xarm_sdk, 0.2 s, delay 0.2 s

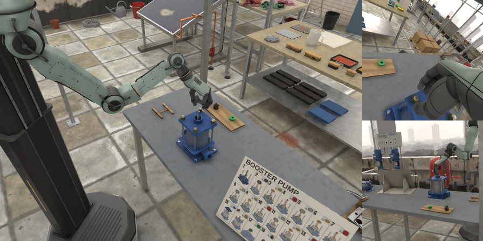R 593 417 244, -1 -1 -100, 100 0 -1, 30, tips 19 31 149, 31 80 150, 8 81 150, -13 48 79. Base. Camera 850 -624 1049, -25 72 -65, 95 33 0
arm.set_servo_cartesian([592.6, 416.9, 243.6, -179.5, 0.6, 90.0])
arm.set_gripper_position(224)
arm.move_thumb(18.9, 31.0, 148.7)
arm.move_index(30.5, 80.4, 150.1)
arm.move_middle(8.4, 80.5, 149.8)
arm.move_ring(-13.2, 48.2, 79.5)
base.move(0.0, 0.0, 0.0)

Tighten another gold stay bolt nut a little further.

arm.set_servo_cartesian([592.7, 417.2, 212.6, -179.8, -0.1, 90.6])
arm.move_thumb(19.1, 31.1, 148.8)
arm.move_index(30.7, 81.3, 150.2)
arm.move_middle(8.4, 80.5, 149.7)
arm.move_ring(-13.1, 48.2, 79.6)
